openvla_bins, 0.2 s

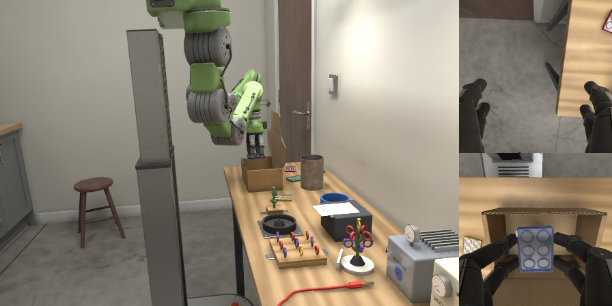R 108 4 1527, 6 97 24, -12 -23 97, 45, tips 18 -31 146, 18 30 146, -18 31 146, -18 -30 146. L 127 -126 1893, 5 97 24, 10 24 -97, 126, tips 18 74 147, 18 -74 147, -18 -74 147, -18 74 147. Base. Camera 1315, -5 -97 -24

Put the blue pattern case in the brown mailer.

128 130 137 127 131 130 61 128 128 128 128 128 128 128 128 128 128 128 128 128 128 128 128 128 128 255 128 128 128 128 128 128 128 128 128 128 128 128 128 128 128
